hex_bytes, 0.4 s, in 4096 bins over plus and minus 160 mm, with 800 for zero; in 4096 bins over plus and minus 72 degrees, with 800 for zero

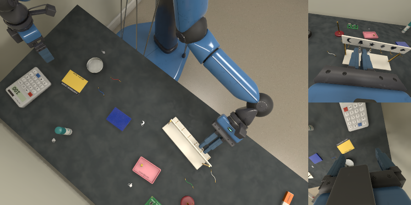R -380 680 322, -6 99 -14, -63 7 78, 94. L 175 752 -9, -69 42 -58, -64 0 76, 12. Base. Camera 832, 0 98 19, 100 0 0

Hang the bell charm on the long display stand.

8008008008008008000007FD7FE806800800800B70800800800
